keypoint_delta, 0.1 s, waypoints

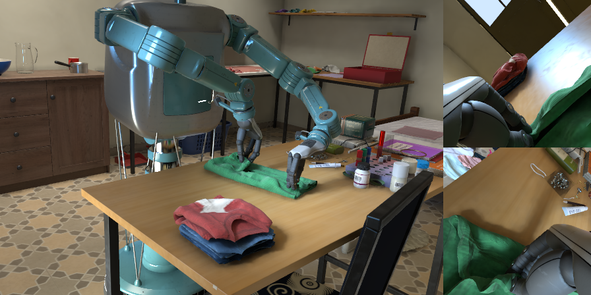R 80 391 1229, -27 95 -18, 79 32 53, 0, tips 10 45 122, 20 53 125, 4 58 126. L 212 409 1074, -21 94 -28, 57 35 74, 0, tips 15 -38 125, 21 -49 125, 6 -47 126. Base. Camera 440, 1 28 96, 100 -4 0

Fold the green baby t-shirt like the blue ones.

R506509506496498500496498499t508522489i499481491m500488494 L502505504497499495497498496t504466484i496521489m499511494 B500500500
